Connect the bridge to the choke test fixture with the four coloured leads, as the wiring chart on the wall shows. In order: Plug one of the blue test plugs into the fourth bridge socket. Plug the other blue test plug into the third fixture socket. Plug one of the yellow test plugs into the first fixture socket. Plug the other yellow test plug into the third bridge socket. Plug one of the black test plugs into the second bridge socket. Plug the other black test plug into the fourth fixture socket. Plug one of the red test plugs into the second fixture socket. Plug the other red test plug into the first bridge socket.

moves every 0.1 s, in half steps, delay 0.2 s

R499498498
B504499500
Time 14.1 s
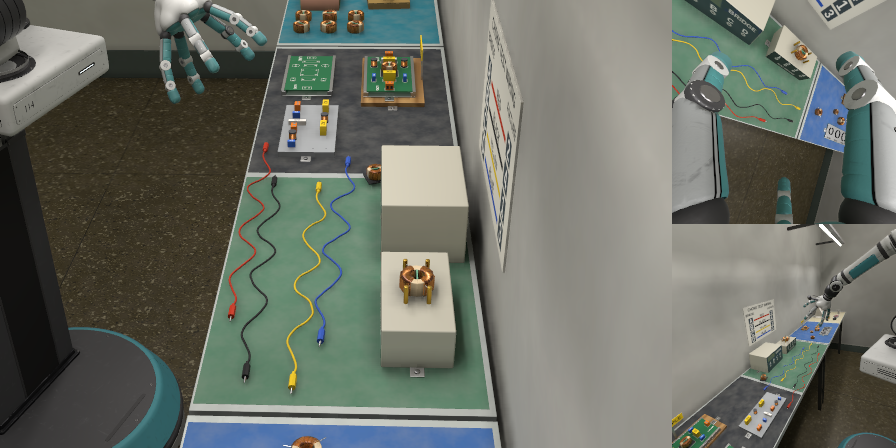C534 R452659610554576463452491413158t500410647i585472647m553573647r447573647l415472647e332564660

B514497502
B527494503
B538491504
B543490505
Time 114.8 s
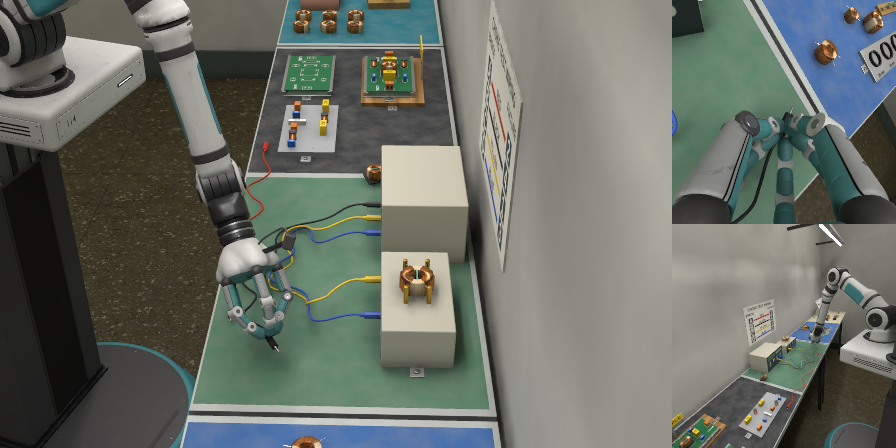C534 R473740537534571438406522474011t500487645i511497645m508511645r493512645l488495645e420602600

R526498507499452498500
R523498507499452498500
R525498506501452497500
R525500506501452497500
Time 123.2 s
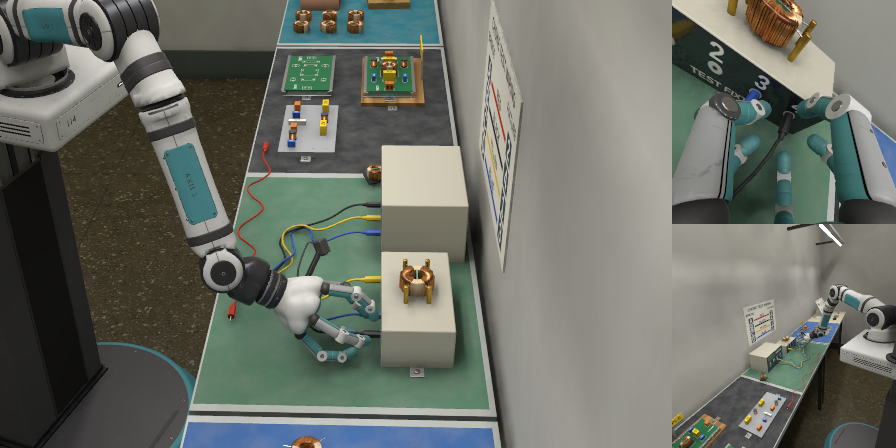C534 R510746542587550497481527406058t500463647i535489646m522530646r478530646l465489647e420627581

R464462503500502507500
R452456506500506512500
R445454513502514515500
R447468524503526512500
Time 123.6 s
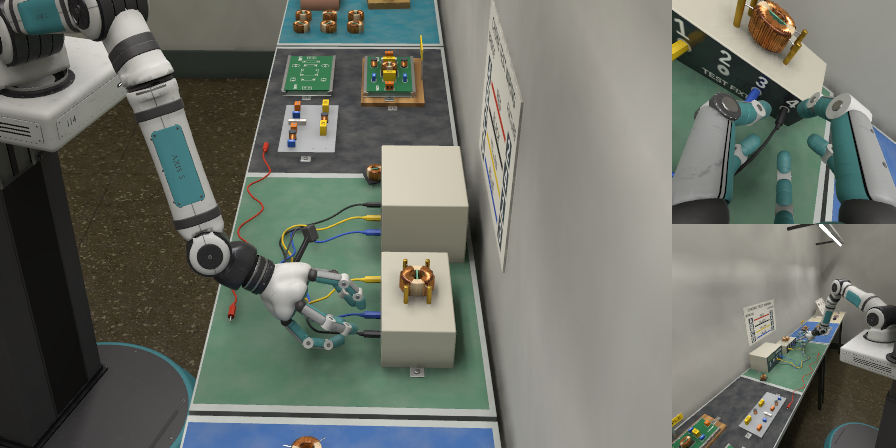C534 R503739542585553495478526406056t500464647i535489646m522529646r479529646l465489646e416619582

R452486532502538511500
R454498536501544509500
R457502536501546506500
R458506535503546505500
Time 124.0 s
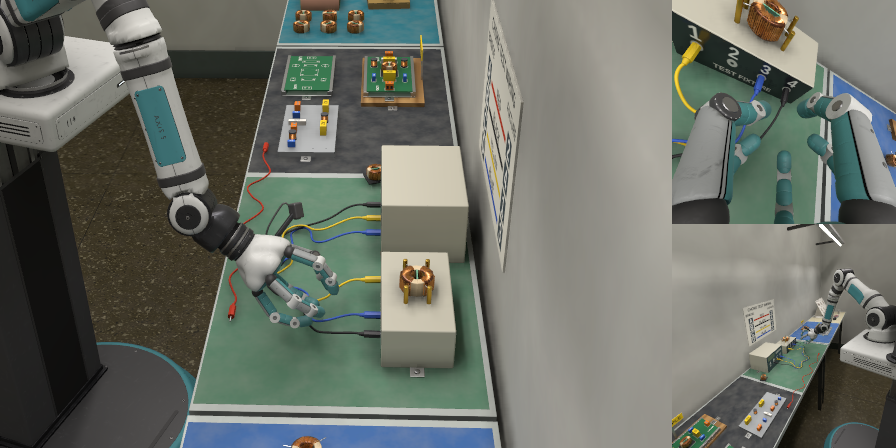C534 R492733547577560478456525414056t500464647i535489646m522529646r479529646l465489646e413604589

R460506534503546505500
R458506535503548505500
R458506535503550505500
R457508536503550505500
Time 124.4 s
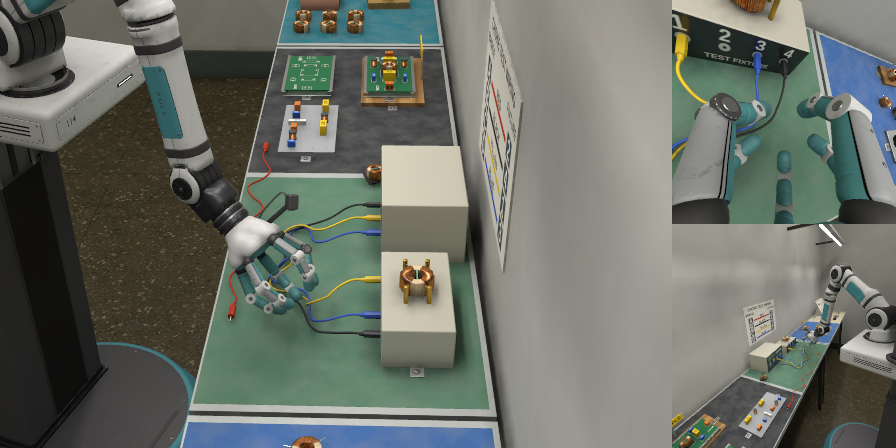C534 R483735554563564455429525435056t500464647i534489646m522529646r479529646l465489646e417599600

R455508537504552502500
R454506536504556502500
R454506536505556504500
R455508537507556503500
